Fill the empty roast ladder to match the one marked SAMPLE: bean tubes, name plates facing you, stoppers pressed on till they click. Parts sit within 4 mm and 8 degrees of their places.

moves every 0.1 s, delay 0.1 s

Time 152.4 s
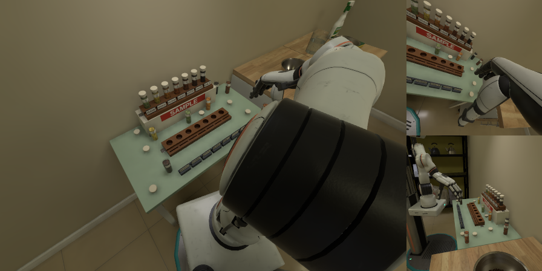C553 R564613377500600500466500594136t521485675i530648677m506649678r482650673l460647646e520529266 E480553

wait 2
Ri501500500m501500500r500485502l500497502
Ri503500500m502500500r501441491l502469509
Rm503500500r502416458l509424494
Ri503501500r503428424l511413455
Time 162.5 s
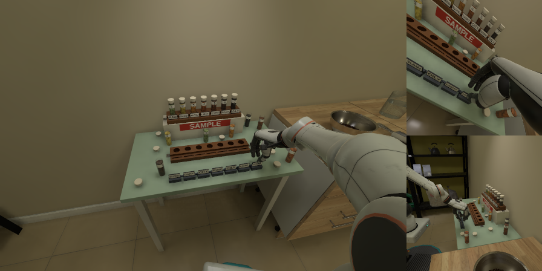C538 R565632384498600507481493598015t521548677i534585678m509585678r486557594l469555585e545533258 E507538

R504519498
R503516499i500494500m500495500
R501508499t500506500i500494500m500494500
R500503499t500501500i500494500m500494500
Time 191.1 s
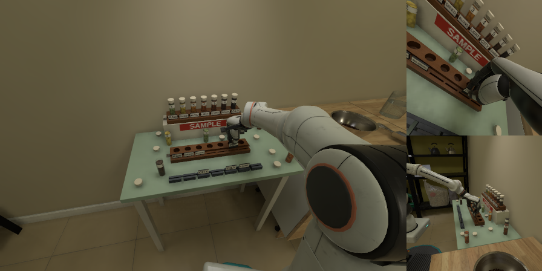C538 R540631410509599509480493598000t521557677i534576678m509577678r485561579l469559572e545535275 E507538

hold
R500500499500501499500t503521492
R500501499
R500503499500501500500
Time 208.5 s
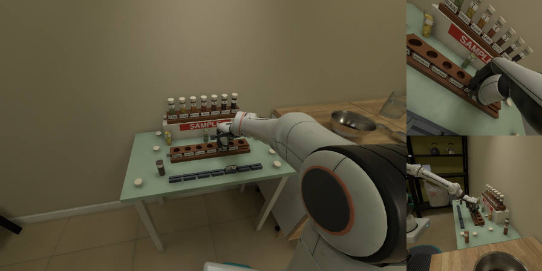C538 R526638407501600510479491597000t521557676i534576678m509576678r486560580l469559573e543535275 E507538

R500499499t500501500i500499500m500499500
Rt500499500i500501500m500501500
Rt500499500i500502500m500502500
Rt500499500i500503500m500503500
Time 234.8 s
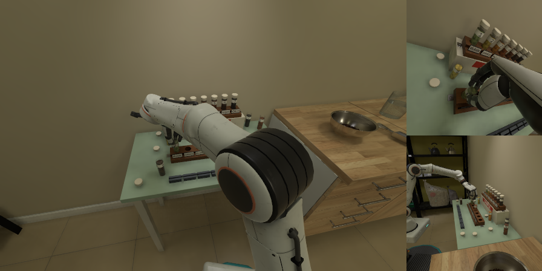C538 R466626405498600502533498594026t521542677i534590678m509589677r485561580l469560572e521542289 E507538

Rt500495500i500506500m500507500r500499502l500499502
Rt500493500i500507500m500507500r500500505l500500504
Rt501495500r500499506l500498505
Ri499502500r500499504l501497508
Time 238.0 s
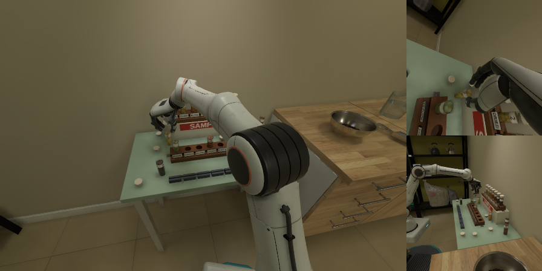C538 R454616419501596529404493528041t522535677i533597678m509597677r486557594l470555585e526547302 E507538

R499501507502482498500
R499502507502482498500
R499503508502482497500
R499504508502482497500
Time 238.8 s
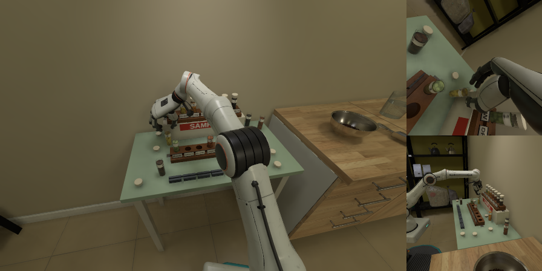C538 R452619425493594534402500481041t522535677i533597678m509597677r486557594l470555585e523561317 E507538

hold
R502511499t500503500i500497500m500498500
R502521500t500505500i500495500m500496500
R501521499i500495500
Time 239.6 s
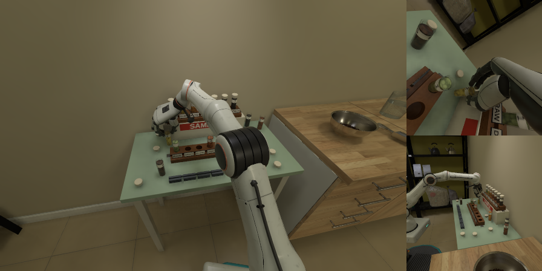C538 R452628426493594534402500481027t522541677i533589679m509591677r486557594l470555585e523561318 E507538

Rm500496501
Rt500499500m500495500
R501497499500501499500t500502499i500498499m500499499
R502488499500504500500t500510498i500494499m500497498r500500498l500500498
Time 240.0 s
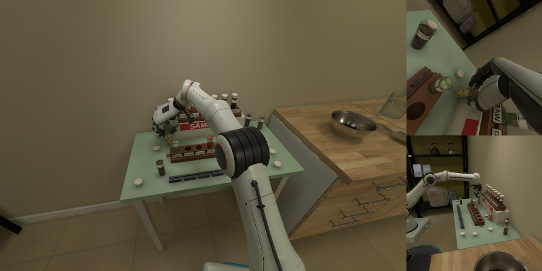C538 R452628425493594533402500481027t521539677i533589678m509587678r486557594l470555585e523561318 E507538

R504479497500508501500t501518496i499491498m499494497r500500496l501500496
R511477494500513500500t502522494i498489497m499490496r500500496
R515482492499516500500t502522494i498489496r500500496l501501496
R517487492499518501500t502522494i498487496m500489496r500500496l501501496
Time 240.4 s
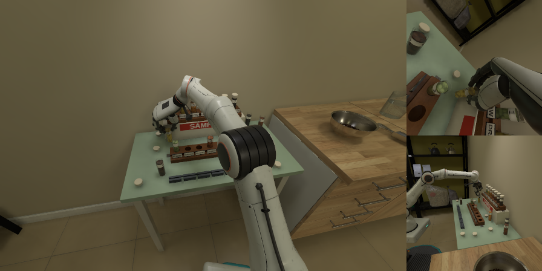C538 R455621424499594533400500497023t521543676i534587678m509587678r486557590l470556581e525553311 E507538

R518490492500518501500r500500496
R517492492500518500500i498488496r500501496l500501497
R516494492499518500500r500501496l500501497
R516495492499518500500
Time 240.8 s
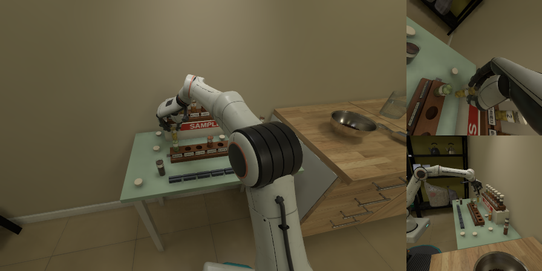C538 R463617421506595531403498525023t521542676i534586678m509587678r486557585l470557577e528546300 E507538

R516495492500518500500r500501496l500501497
R516495491500518500500
R516496491499518500500
R515496490499519500500r499502498l500501498
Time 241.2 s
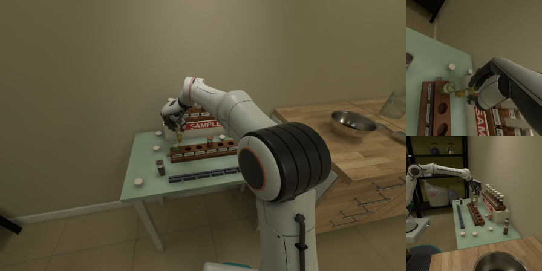C538 R470616418513596527414497551023t521542676i534586678m509586678r486558581l469558573e531541292 E507538

R515496489499519499500
R517496486500518499500
R517497484500517499500t503523493r500502499
R512502483499514499500
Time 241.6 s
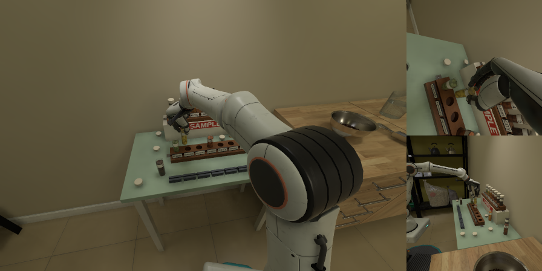C538 R478615413519596521432497573023t521542676i534586678m509586678r486560579l469559572e533537283 E507538

R507506486499510499500
R504504492
R502500497500501499500
Rt503519495i498489497m499491497
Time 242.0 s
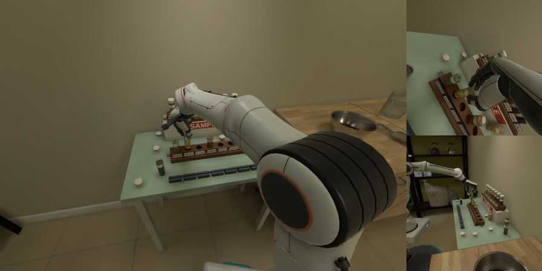C538 R480617408521596518442498581023t521542676i534586678m509586678r486561579l469559572e534537281 E507538

Rt502516496i498491497m499493497
R501499499
R501501500
R500502500i499491497
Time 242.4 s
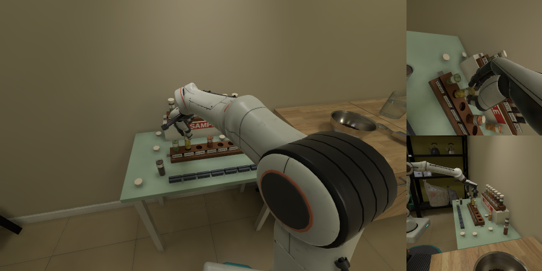C538 R480617408522596517442498581023t522542677i533587678m508586678r486561579l469559572e533537281 E507538

R500504500
R501504499
R501504499
R501504499
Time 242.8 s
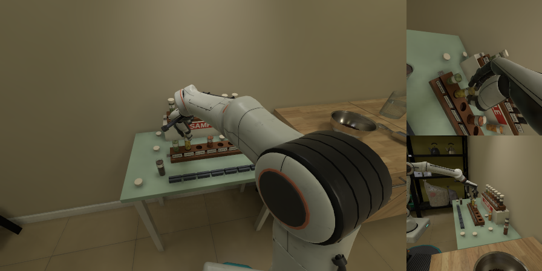C538 R480619408522596517442499581023t522542677i534587678m508586678r486561579l469559572e533537281 E507538

R501505499
R501505499
R501505499
R501504499
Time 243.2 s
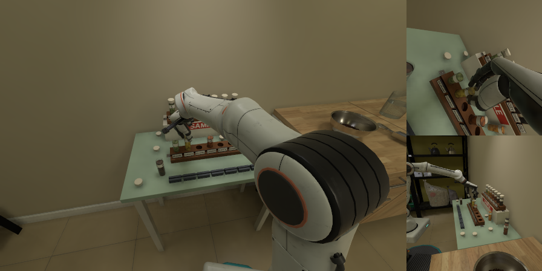C538 R480622408522596517442499581023t522542677i534587678m508586678r486561579l469559572e533537282 E507538

R501504499
R501504499
R500504499
R500504499
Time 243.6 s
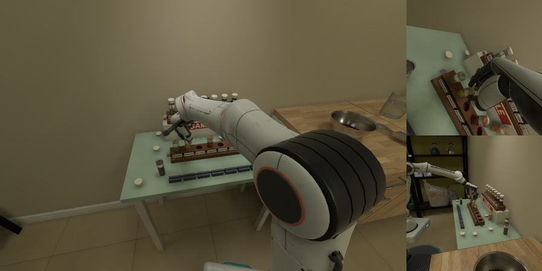C538 R480624408522596517442499581023t522542677i534587678m508586678r486561579l469559572e533537282 E507538

R501505499
R501504499
R501501499
Rt502518495i498490497
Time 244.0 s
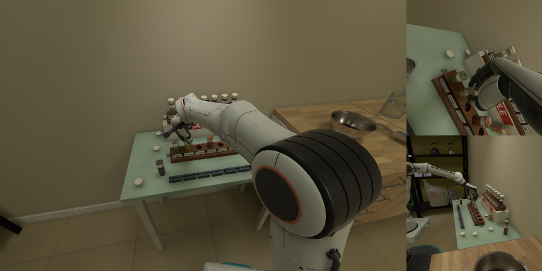C538 R480626409522596518442498581023t521542677i534586678m508586678r486561579l469559572e532537283 E507538

Rt502521494i498488496m500492497
Rt503523493i498487496m500491496
Rt502517495i498491497m500493497
Rt501506499i499497499m500498499
Rt500499500i500501500m500501500
Rt500498500i500501500m500501500
Rt500498500i500502500m500502500
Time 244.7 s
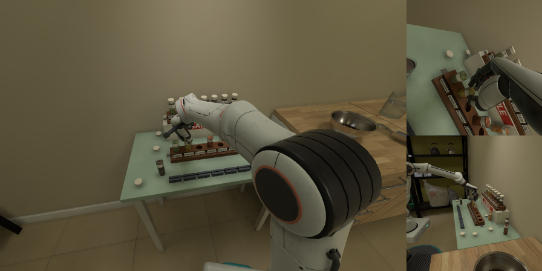C538 R480626409522596518442498581025t521541677i534588678m509588678r486561579l469559572e532537283 E507538

Rt500498500i500502500m500502500
Rt501495500i500508500m500507500r500499502l500499502
Rt501494500i500508500m500508500l501496504
Rt500497500r500497509l500499506
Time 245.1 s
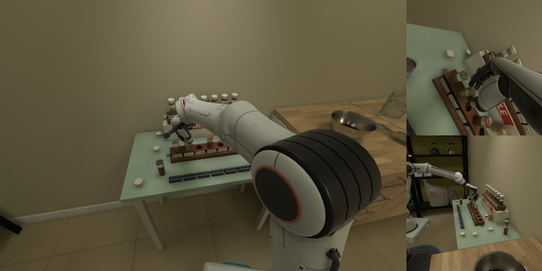C538 R480626408522596517442499581034t521537677i534593678m509592678r486560580l469559573e532537283 E507538

Rr500498506l502497506
R501497499t500501500r500496506l501499507
R501485499r500498505l501499506
R502473499500501500500
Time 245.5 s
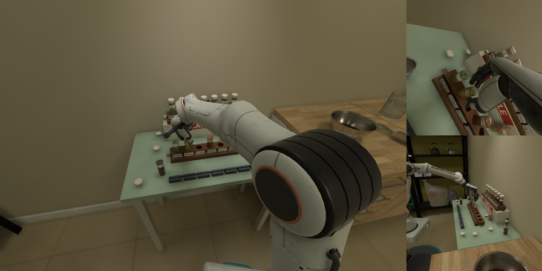C538 R480626408522596517442499581040t521535677i534597678m509597678r486557588l470555581e533537282 E507538

R506466500501506502500r500500503
R512467502502512504500r500501502l500500501
R518475505502516505500r500501502
R523484508502517505500
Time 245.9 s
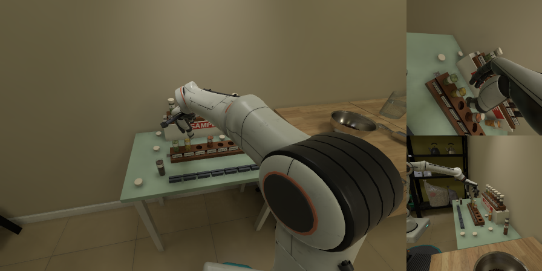C538 R484612409519597517452494588040t521535677i534597678m509597678r486556592l469556584e535536279 E507538

R524493509503518505500l501500501
R523496509503518505500r500500501
R522498508503517505500
R522499509503517505500
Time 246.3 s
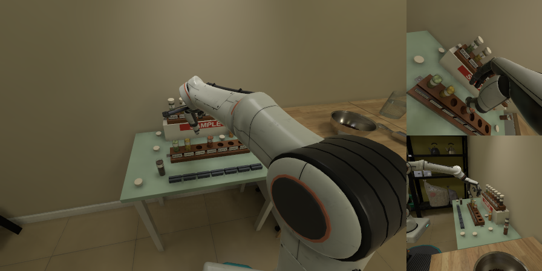C538 R493609414515598515478488597040t521535677i534597678m509597678r486557594l470556585e536536278 E507538

R520500508503518505500
R519501508503518505500
R519501508503517504500
R519501509503517504500
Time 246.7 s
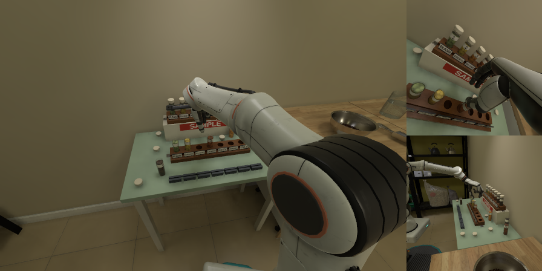C538 R500609417510598516503484599040t521535677i534597678m509597678r486557594l470556585e536536279 E507538

R518501508503518505500
R517502508503518505500
R517502508503517505500
R517502508503517505500
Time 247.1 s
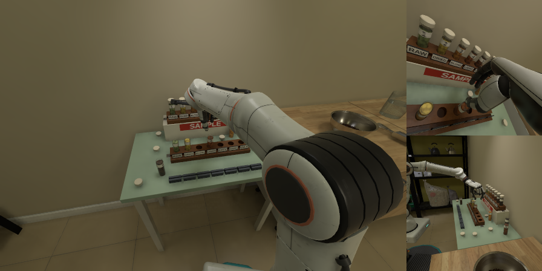C538 R508610421506598518531481593040t521535677i534597678m509597678r486557594l470556585e535537282 E507538

R517503508503518505500
R517503508503518504500
R517503508503518504500
R517502508503517505500
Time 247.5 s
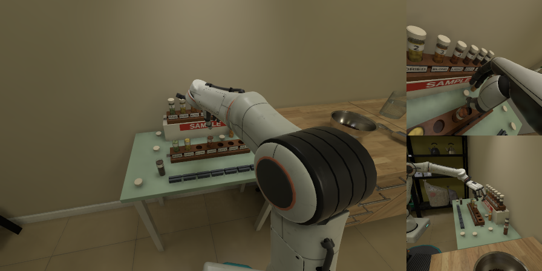C538 R516611426503598521559481579040t521535677i534597678m509597678r486557594l470556585e533539288 E507538

R517503508503517505500
R517503508502517505500
R518503509502517505500
R519503509503517505500
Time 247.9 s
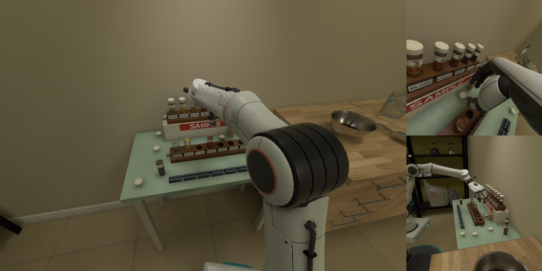C538 R523612430500597524579485560040t521535677i534597678m509597678r486557594l470556585e532542295 E507538

R518503509503518505500
R518503510503518505500
R520503511503517505500
R521504511503517505500
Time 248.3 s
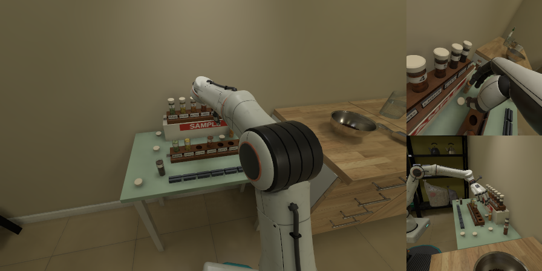C538 R531614435499596529593490535040t521535677i534597678m509597678r486557594l470556585e531547303 E507538

R522505512503517506500
R523507513502517505500
R522509512502515504500
R517510510502511504500
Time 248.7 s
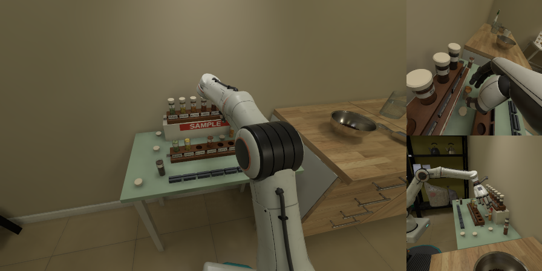C538 R540617441499595532599498510040t521535677i534597678m509597678r486557594l470556585e532554313 E507538

R510506505501506502500
R504501501501502500500
hold
hold
